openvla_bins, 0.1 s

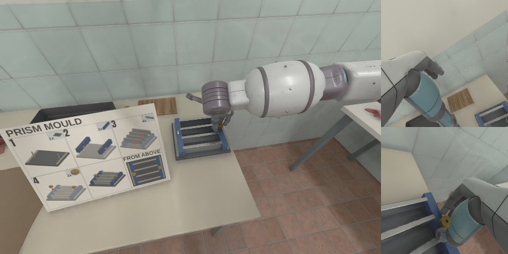R 130 -12 673, 0 66 75, 63 -58 52, 35, tips 21 30 153, 30 85 155, 6 86 154. L -36 -357 295, 0 66 75, 20 74 -64, 119, tips 22 14 152, 30 -130 154, 6 -130 154. Base. Head -11 49. Camera 575, 0 -66 -75

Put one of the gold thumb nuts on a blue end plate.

128 128 128 128 119 117 74 128 128 128 128 128 128 128 128 128 128 128 128 128 128 128 255 128 128 128 128 128 128 128 128 128 128 128 128 128 128
